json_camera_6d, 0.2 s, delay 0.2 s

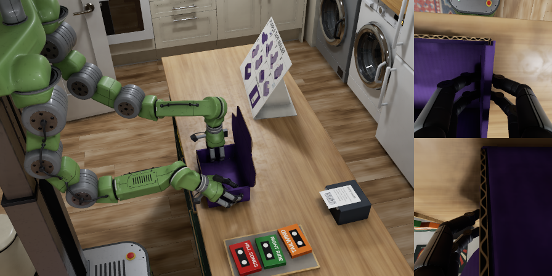R 105 206 1597, 78 34 53, -23 -63 74, 3, tips 19 -8 145, 18 11 142, -18 10 145, -18 -9 144. L 33 72 1767, 3 71 71, -21 -69 70, 3, tips 18 11 143, 18 -8 142, -18 -9 142, -18 10 142. Base. Camera 2112, -5 -75 -66
{"right": {"position": [0.105, 0.206, 1.597], "rotation": [-0.584, 0.697, 0.416, -0.226, -0.632, 0.741], "gripper": 0.003, "thumb": [0.019, -0.008, 0.145], "index": [0.018, 0.011, 0.142], "middle": [-0.018, 0.010, 0.145], "ring": [-0.018, -0.009, 0.144]}, "left": {"position": [0.033, 0.072, 1.767], "rotation": [-0.978, 0.169, -0.122, -0.206, -0.688, 0.696], "gripper": 0.003, "thumb": [0.018, 0.011, 0.143], "index": [0.018, -0.008, 0.142], "middle": [-0.018, -0.009, 0.142], "ring": [-0.018, 0.010, 0.142]}, "base": [0.000, 0.000, 0.000]}

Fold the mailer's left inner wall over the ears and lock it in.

{"right": {"position": [0.105, 0.207, 1.597], "rotation": [-0.584, 0.695, 0.419, -0.225, -0.634, 0.740], "gripper": 0.007, "thumb": [0.019, -0.010, 0.145], "index": [0.018, 0.014, 0.143], "middle": [-0.018, 0.011, 0.145], "ring": [-0.018, -0.011, 0.145]}, "left": {"position": [0.032, 0.072, 1.767], "rotation": [-0.980, 0.164, -0.115, -0.197, -0.689, 0.698], "gripper": 0.007, "thumb": [0.018, 0.013, 0.143], "index": [0.018, -0.011, 0.142], "middle": [-0.018, -0.011, 0.143], "ring": [-0.018, 0.012, 0.143]}, "base": [0.000, 0.000, 0.000]}
